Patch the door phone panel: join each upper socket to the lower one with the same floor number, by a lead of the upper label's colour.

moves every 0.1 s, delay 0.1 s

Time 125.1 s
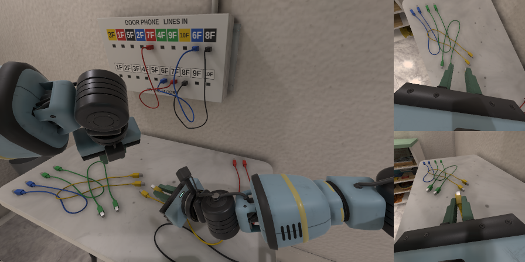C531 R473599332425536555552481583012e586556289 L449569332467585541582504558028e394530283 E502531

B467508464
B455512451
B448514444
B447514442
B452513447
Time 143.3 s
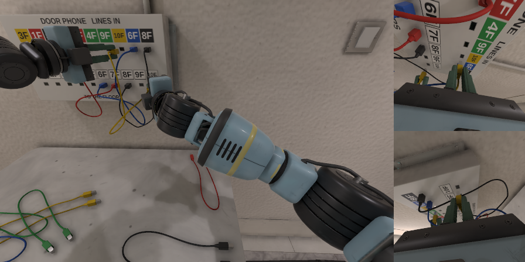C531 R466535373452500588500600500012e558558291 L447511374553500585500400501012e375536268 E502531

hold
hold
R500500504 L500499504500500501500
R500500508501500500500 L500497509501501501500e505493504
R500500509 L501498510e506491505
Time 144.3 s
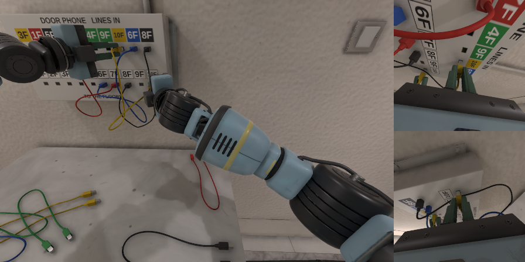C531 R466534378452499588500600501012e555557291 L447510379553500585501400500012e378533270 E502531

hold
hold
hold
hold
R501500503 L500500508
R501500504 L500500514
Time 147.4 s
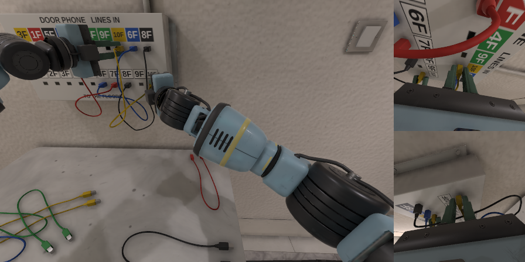C531 R466534381453499588500600501024e554556291 L447510383553500584501400500023e380533272 E502531

hold
L500501501
R500500499500499500500
R501500498 L498500498
R508500487e516502501 L492500488
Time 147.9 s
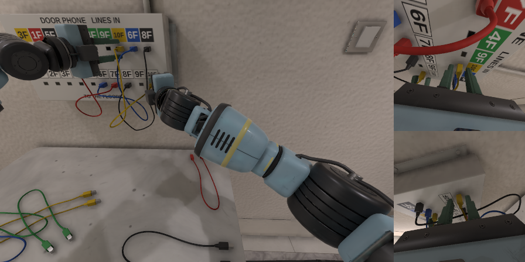C531 R466534381452499588500600501028e554556291 L447510382553500585501400500028e380533272 E502531

R514501474 L484500476
R512500478 L487499478
R505500491 L495500490
hold
hold
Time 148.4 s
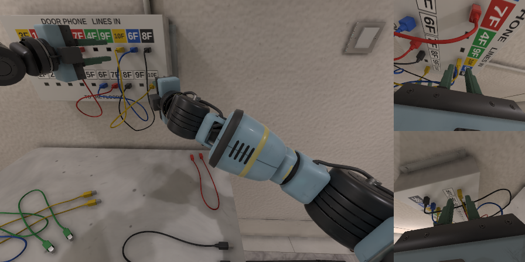C531 R471534373452499588500600501028e563559292 L442510375553500585501400500028e374534266 E502531

R507500488500500500492 L499490498500500500492
R516500475 L498479495
R524500466 L498469491e501485497
R526500460500500499500 L498464489
R523506460498500493500 L496463485
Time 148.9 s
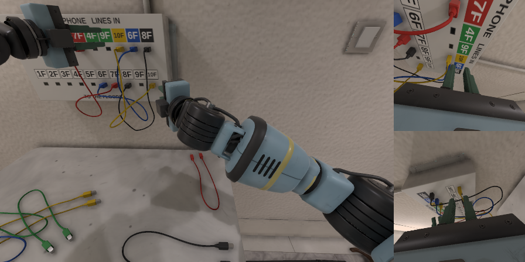C531 R478535361452499588500600501020e571562290 L441500372553500585501400500020e374531265 E502531

R519512464496500487500 L497469481501500502500
R514515469495500484500e522483498 L501485479504501506500
R511517473494500482500 L507503479507502509500
R509517477494500481500 L510514480508503510500
R509517478494499482500 L510519482508502511500
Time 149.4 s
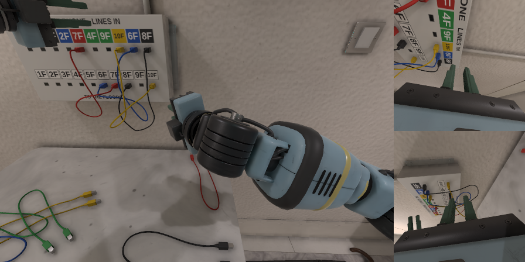C531 R487542344454518587526596494020e584558289 L442492362555500584511401492020e372527261 E502531

R509517478494499482500 L510519483508502511500
R509517479494499482500 L510519483508502511500
R508517479494498482500 L510520484508501511500
R508516479494498483500 L510522484508500511500
R508517480494498483500 L511522484509500511500
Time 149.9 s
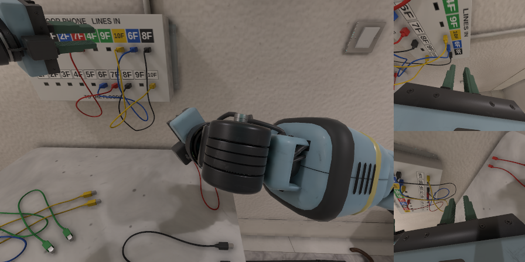C531 R492551332463541583557581485020e587549289 L447503352558498582530408477020e367532255 E502531

R507517480494497482500 L511522484509500510500
R507517480494497482500 L511521484509500510500
R507517480494497483500 L510521484509500510500
R507517480494496483500e493488501 L511523484509499510500
R507517480494496483500e492487501 L511523484510499510500
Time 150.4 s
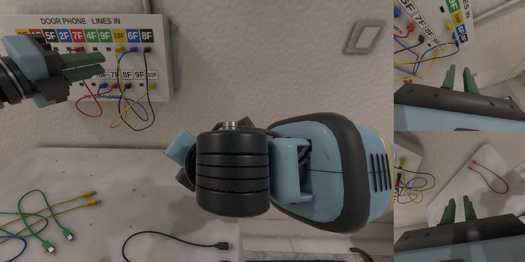C531 R496561321475560576581556482020e585543289 L453515343558495581547421462020e364539252 E502531

R507517480494496483500 L511523484510499510500
R507517481494496483500 L511523484510498509500
R507517481493495483500 L511524484510497509500
R506517481493495484500e489486500 L511523485510497509500
R505514484495496486500e491480499 L509519487509498508500
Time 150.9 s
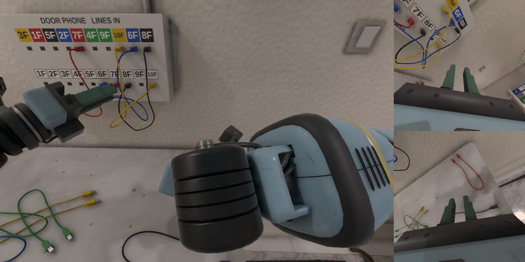C531 R500570310491574566596525485020e580538290 L459528334556490582562439450020e363546250 E502531

R504510488496496489500e493479498 L507515489507498505500
R503506493e496489498 L504509494503499503500
Re500495499 L502503498501500501500
R500500500500500500500
hold
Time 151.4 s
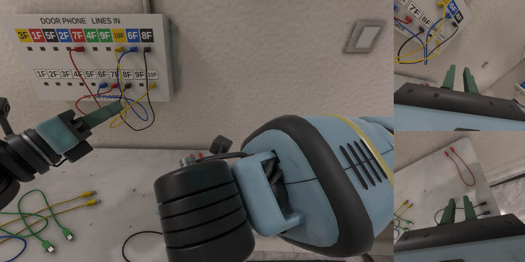C531 R501574306498578563599512488020e577530289 L462533330555487582567448447020e363551250 E502531

hold
R500500500
B501501501
B503504504
B507509509
B511514514
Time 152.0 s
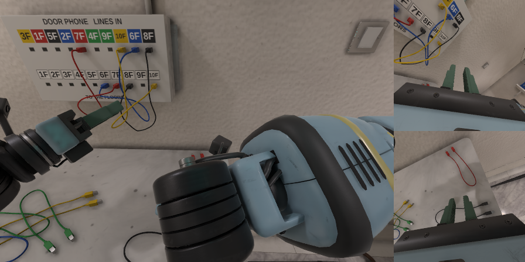C531 R501574306498578563599512488020e578530289 L462533330555487582567448447020e363551250 E502531

B515519519
B519523523
B522526527
B524530530
B525533532
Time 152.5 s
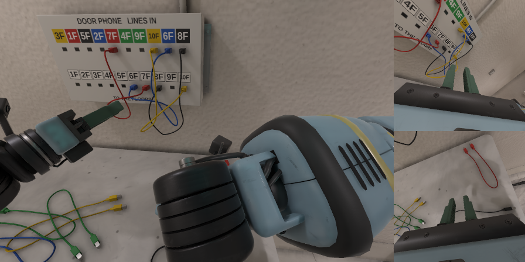C531 R501574306498578563599512488020e580530287 L462533330555487582567448447020e365551250 E502531

B527535534
B529537537
B529538538
B529538537
B529538537
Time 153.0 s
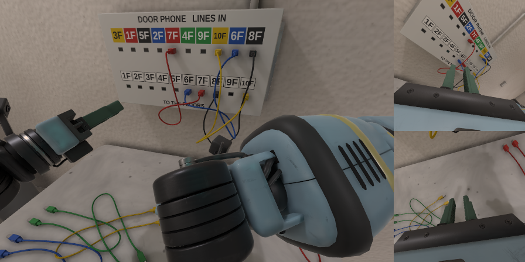C531 R501574306498578563599512488020e581530286 L462534330555487582567447447020e366551250 E502531

B528536536
B527535535
B526532533
B524530531
B521527527
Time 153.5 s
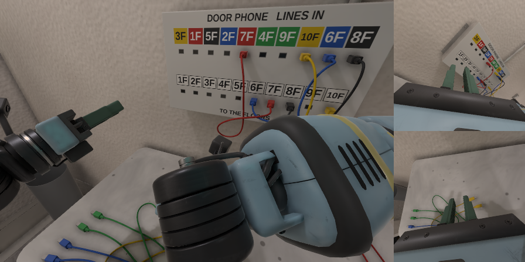C531 R501574306498578563599512488020e580530287 L462533330555487582567447447020e365551250 E502531

B518523522
L501499499 B515518519
B512514515
B508509510
B504505504
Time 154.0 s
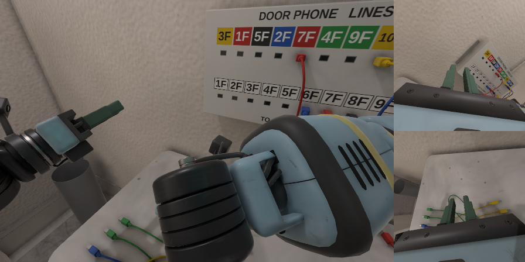C531 R501574306498578563599512488020e578530288 L462533330555487582567447447020e364551250 E502531

hold
hold
hold
hold
hold
hold
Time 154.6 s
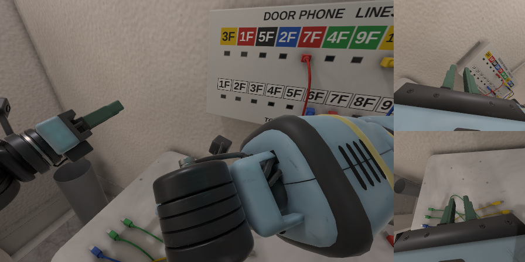C531 R501574306498578563599512488020e577530289 L462533330555487582567448447020e363551250 E502531

hold
L500501500500501500500
R500501499499500500500 L503505499499504502500
R499503498498501500500 L505510498499508505500
R499504497497502500500 L508515497499512507500
R499505496496502499500 L510519496498515508500
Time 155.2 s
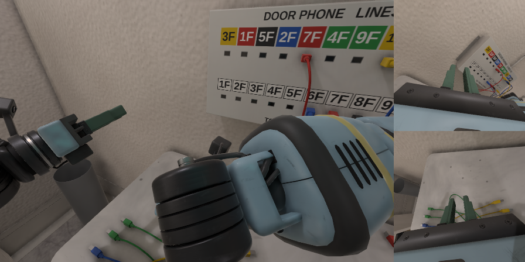C531 R501575305499579561598512487020e577530290 L463536329563490577564450442020e362550249 E502531

R499505496496501499500 L510520496499517509500
R499505496496501500500 L510519496499517509500
R499505496496502500500 L510518496500516509500
R500505496496502499500 L510518496501516508500
R500505495496502499500 L509518497501517509500
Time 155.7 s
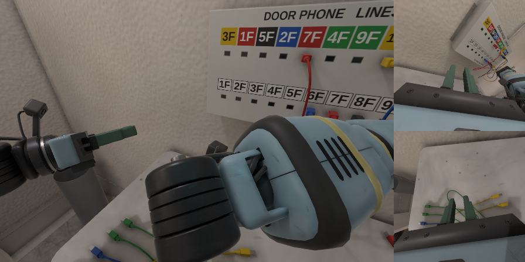C531 R501578303502583555598509483020e575532290 L469547327584503555551459424020e362544248 E502531

R499505495496502500500 L508518497501517509500
R500505495496502500500 L508518497501516510500
R500505495497502500500e498486497 L508518497501516510500
R500506495497502500500 L508517497502516509500
R500505495496502500500 L507516497503516509500
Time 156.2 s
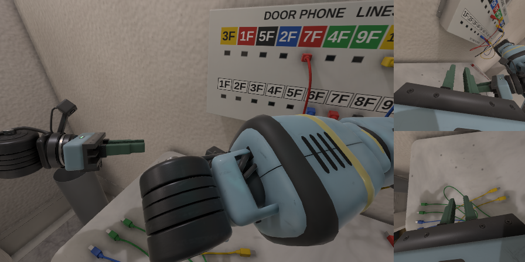C531 R501580300504587549597508479020e574530290 L473556325595517527531468410020e367533255 E502531

R500505495496502500500 L506516499503516509500
R501505495496502500500 L506515499503515509500
R501505494496502500500 L506515498504515509500
R500505493496502499500 L505514498505516509500
R500505493496502499500 L504514499504516509500
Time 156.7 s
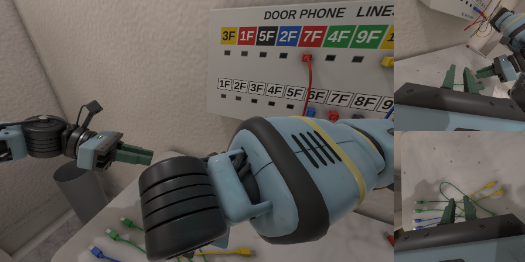C531 R501583297506590542596506474020e573531290 L476565324595533500507478403020e375528265 E502531

R501505494497502500500 L504513500505515509500
R502505494497503500500 L505513499505515509500
R502505493496503500500 L504513498505516508500
R501504493496502500500 L503512498506516508500
R501504494497502501500 L503512498507515508500
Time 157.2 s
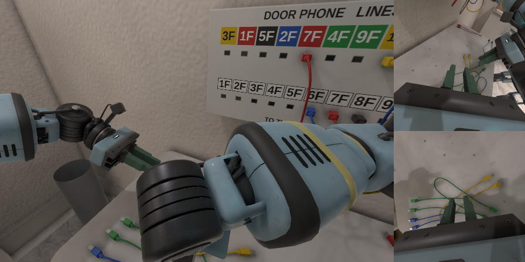C531 R501586294508593536595503470020e572533291 L478571323586547478483486402020e385526275 E502531

R502505494497503501500 L504511497506515508500e522493514
R503505494496503500500 L504511497506516507500e523494514
R503504494496502500500 L503511497507516507500
R503504494497502500500 L503512496507516507500
R503504493497503501500 L503511495507516507500
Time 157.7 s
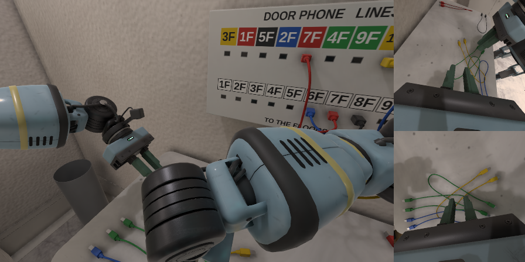C531 R503588291509595530594502465020e573536291 L479578322569562462456493410020e397524283 E502531

R503503494496503501500 L503511495507515507500
R503503494496503501500 L503510495507515506500
R503504494497503500500 L503510495507516506500
R503505494497503500500 L503510493507516506500e518493505
R503507494497502501500 L503509493508516506500e517492504
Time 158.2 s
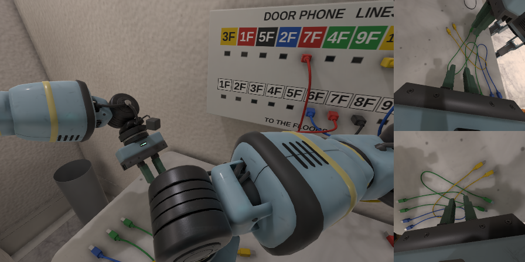C531 R504591287510597523592500460020e574538291 L481584319545575452429498429020e407523287 E502531

R504509494497502501500 L502509493508516506500e515493503
R504511495497502501500 L502510492508516505500e509498502
R502512496498502501500 L502511492509515504500e506502503
R501512497499502500500 L502513492509515504500
R501512498499501500500 L502516492509516504500
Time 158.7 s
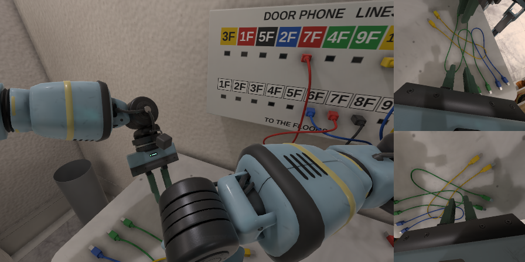C531 R506596284509598518590500456020e577542291 L482590315524586455412500453020e413521289 E502531

R501512499 L502519493509516504500
R501510499 L502521494507513502500
R500508500 L502522495506509501500
R500505500 L500519497504505501500
R500503500 L500513499
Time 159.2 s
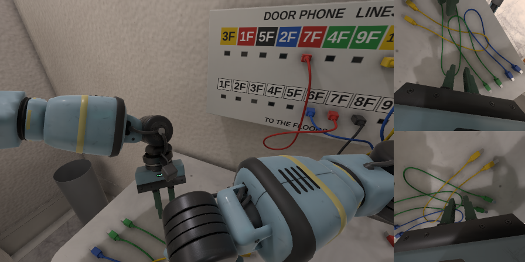C531 R506602284509598517590500456020e577546291 L483601311510593464403501475020e417522291 E502531

R500502500 L500507500500501500500
hold
hold
hold
R500506498500501500495 L500506499500501500495
R500514497 L499514497500502500500
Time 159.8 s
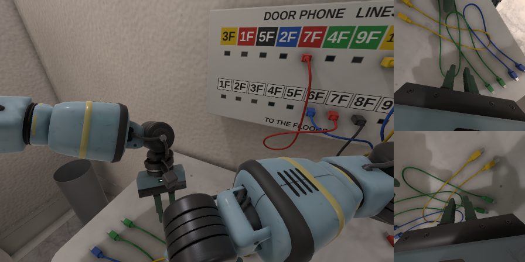C531 R506602284509598517590500456020e577546291 L483603311509593464403500477020e418523291 E502531

R500522496 L499522496500502500500e504507503
R500524496 L499524497500502500500
R500520498 L499521498
R500515499500501501500 L499515500
R500509500 L499508500
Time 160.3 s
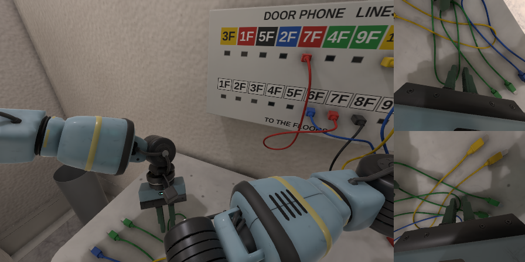C531 R506612282509598517589500455015e576552291 L482613310508593463402500480015e419528293 E502531

R500505500 L500505500
R500502500
hold
hold
R500501500499499500485 L500501500501501500485
hold
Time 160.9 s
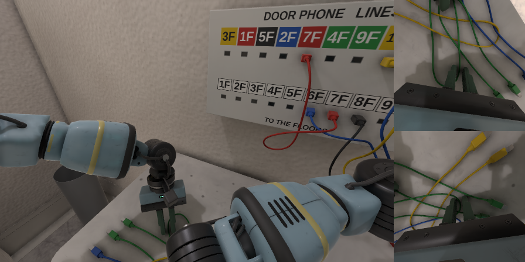C531 R506615282508598517589501454015e576554291 L482616310508593463402500480015e419529293 E502531

L500501500500500500500
hold
hold
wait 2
R502497499
R502493497
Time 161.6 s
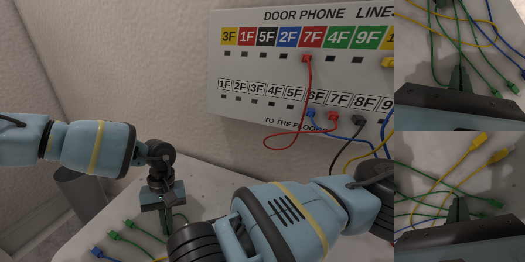C531 R506615282508598516589500455003e577554291 L482616310507593464402500481003e420529293 E502531

R502487495e498489500
R502482492
R503481490
R504483488 L501500501
R504486489 L499498504
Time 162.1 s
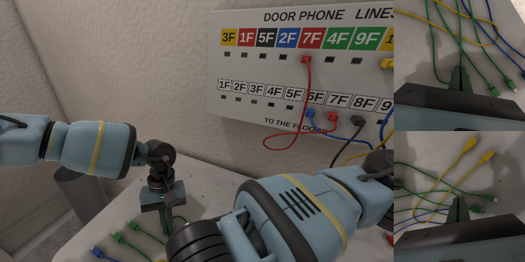C531 R508607278508598516589500455003e577550291 L482616310507593464402500481003e420529293 E502531

R504490491 L496494508499499499500
R502495495 L492491513498497499500
L490490517497497500500
L489490519497497500500
L490491519497497499500
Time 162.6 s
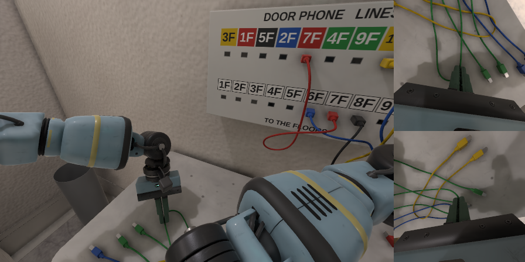C531 R509604275508598516589500455003e577547291 L479612316509592461403500477003e418530293 E502531

L489494519497497499500
L488495520497497499500
L490496517498497499500
L493497513498498500500
L495498510
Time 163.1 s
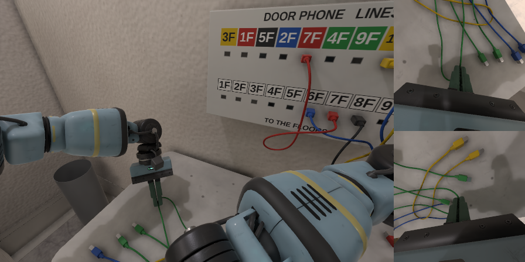C531 R509604275508598516589500455003e577547291 L473609326513589457404501472003e418534294 E502531

L496499507499499500500
hold
L499500501
hold
hold
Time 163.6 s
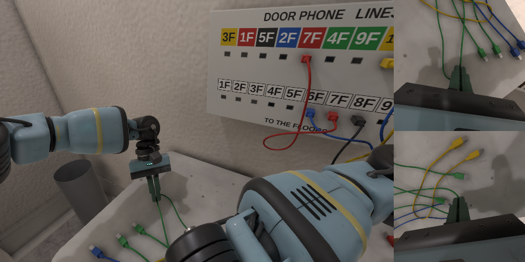C531 R509604275508598516589500455003e577547291 L472608329514589456404500471003e420535294 E502531

R500509499
R501519499501500499500
R501521499
R500518500
R500514500
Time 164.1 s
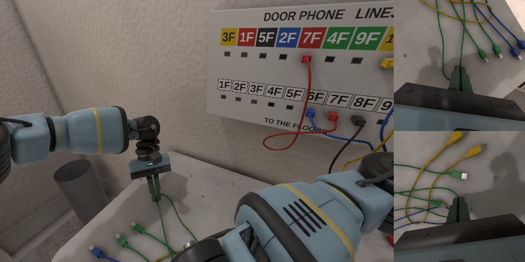C531 R509611274509598517589500455003e576551291 L472609329514589456404500471003e420535294 E502531

R501509500
R501504499
hold
hold
hold
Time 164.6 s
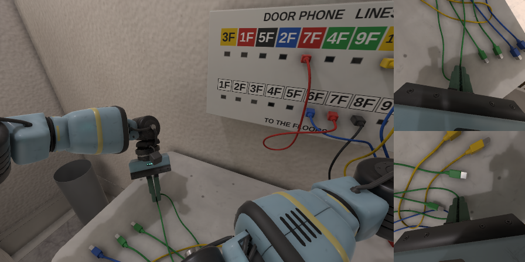C531 R509614274509598517589500455003e577554291 L472608329514589456404500471003e420535294 E502531

R500500500500500500513
hold
hold
hold
R500497501500501500500
R500490501500502500500
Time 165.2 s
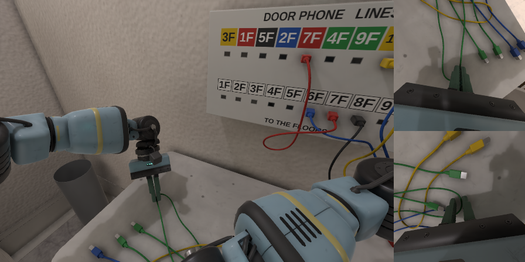C531 R509614274509598517589500455016e577554291 L472608329514589456404500471003e420535294 E502531

R501485503500504500500
R502482505501507500500
R503482508501511499500
R504484510501514499500
R504488511501516499500
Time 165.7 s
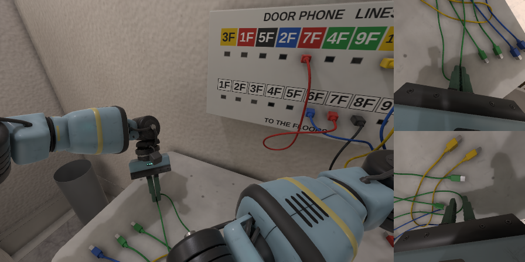C531 R510607276510598517585500447016e577549291 L472608329514589456404500471003e420535294 E502531

R504491512501517499500e501487500
R504494512501518499500e501480500
R505496512501518499500e500483499 Le502497501
R505498512501517499500e500491499
R504499512501517499500
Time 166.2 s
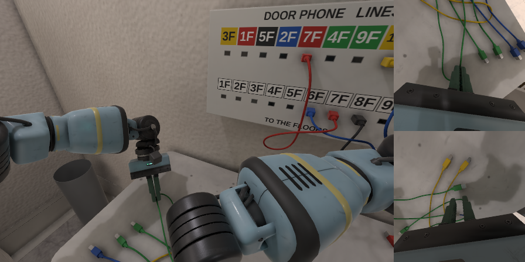C531 R512601283518597514561500421016e578542291 L472608329514589456404500471003e420535294 E502531

R504500512501517498500
R505501512501517498500
R505501512501517499500
R505502512500517499500
R504503512500517498500
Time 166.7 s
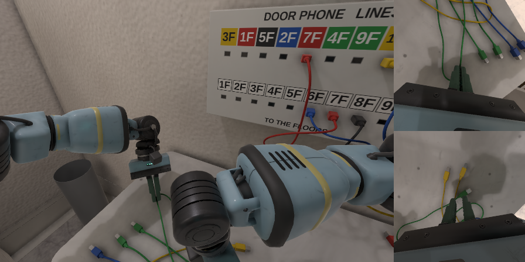C531 R515602289524597508533500405016e578542291 L472608329514589456404500471003e420535294 E502531

R504503512501517498500
R504504512501517498500
R505504512500517499500
R504504510500516499500
R503503508500513499500
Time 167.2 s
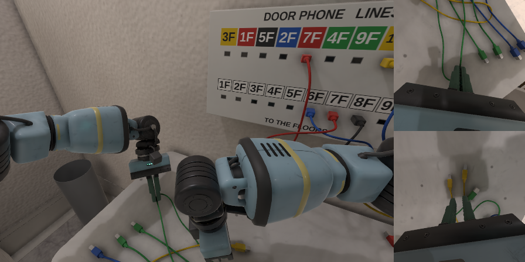C531 R517604296528596500500500400016e579544291 L472608329514589456404500471003e420534294 E502531

R502503506500509499500
R502502505500506499500
R501501503500503500500
hold
hold
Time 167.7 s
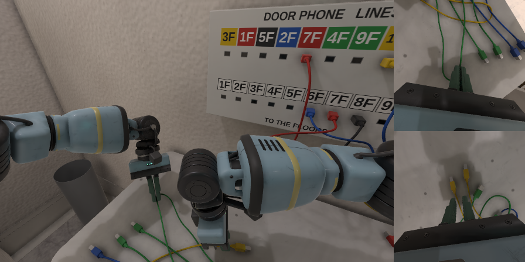C531 R518605299529596495484500401016e579545291 L472608329514589456404500471003e420534294 E502531

hold
hold
R501510504500497500500e500501500
R501519507500494500500
R500522506500495500500
R500520504501497500500
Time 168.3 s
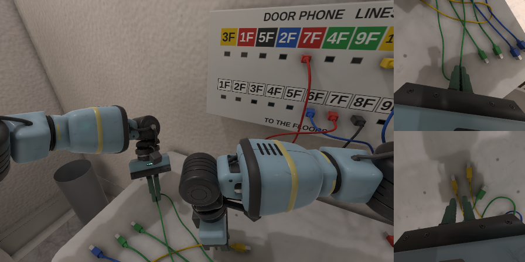C531 R519609301529596496488500401016e578546291 L472608329514589456404500471003e420535294 E502531

R500514502
R500508500
R499503500500500500500
hold
hold
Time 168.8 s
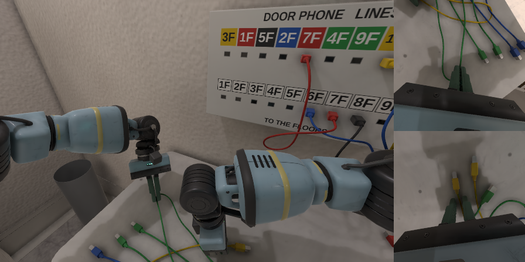C531 R519615302529596498491501400016e578550291 L472608329514589456404500471003e420535294 E502531

R500502500500500500484
hold
hold
hold
hold
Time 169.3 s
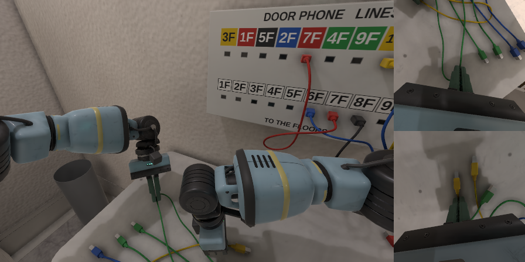C531 R519615302529596498491501400003e578550291 L472608329514589456404500471003e420535294 E502531

hold
R499491498
R498480496500502500500
R496473492500507500500
R493472486499511500500e497477500
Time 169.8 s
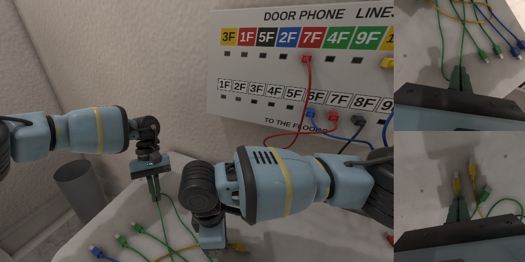C531 R518611301529596498490501401003e578548291 L472608329514589456404500471003e420535294 E502531

R490478483500513500500e494473500
R489486482500514500500e493483500
R488492481500514501500
R487494482500514501500
R486496482500514501500
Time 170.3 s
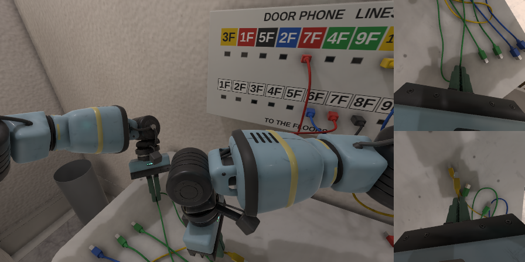C531 R513601292527596491467501406003e575539291 L472608329514589456404500471003e420535294 E502531

R486497483500513501500 L500499500
R488498486500511501500 L498494503499499500500
R490499489500509501500 L496487505499497499500
R493500492501507501500 L494480508498496499500
R495500494501505501500 L492475509497495498500
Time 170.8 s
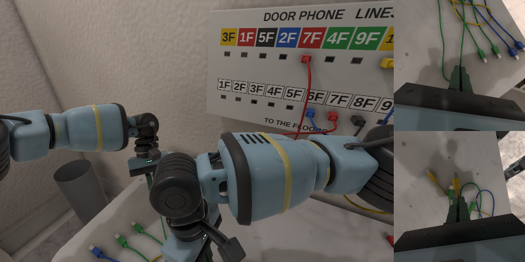C531 R507599284523596486447500415003e571539292 L471607330514588455405500470003e420534294 E502531

R497500497 L492469510497495497500
L491464510496494496500
L491461508495493495500
L492460506495493494500e497488496
L494459504496493493500
